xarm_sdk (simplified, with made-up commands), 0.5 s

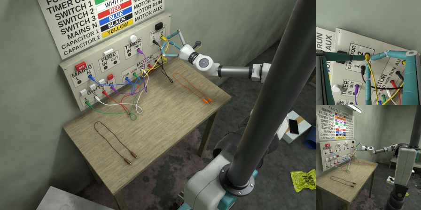R 729 -423 250, 100 0 -4, -4 23 -97, 20, tips 0 -16 168, 14 8 168, -14 8 167. Base. Camera -17 295 1036, 44 -41 -80, -66 -75 1
arm.set_servo_cartesian([728.9, -422.7, 250.1, -92.3, 13.1, -90.5])
arm.set_gripper_position(96)
arm.move_thumb(0.0, -16.1, 167.7)
arm.move_index(14.0, 8.4, 167.8)
arm.move_middle(-14.2, 8.2, 167.4)
base.move(0.0, 0.0, 0.0)

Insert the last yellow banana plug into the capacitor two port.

arm.set_servo_cartesian([728.8, -421.7, 252.8, -92.2, 13.1, -90.3])
arm.move_thumb(0.0, -16.6, 167.4)
arm.move_index(14.6, 8.8, 167.9)
arm.move_middle(-14.2, 8.1, 167.5)
base.move(-0.1, 0.1, 0.0)
